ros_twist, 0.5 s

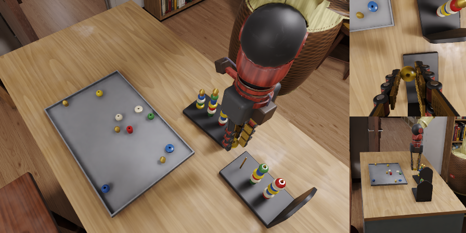R 630 64 182, 2 3 -100, -92 39 -1, 25. Base. Camera 920 93 668, -46 -31 -83, -55 84 0

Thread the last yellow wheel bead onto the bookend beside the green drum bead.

twist: {linear: {x: -0.042, y: 0.070, z: -0.029}, angular: {x: 0.01, y: 0.00, z: 0.07}}
gripper: {position: 0.022}
cmd_vel: {linear: {x: 0.000, y: 0.000}, angular: {z: 0.000}}
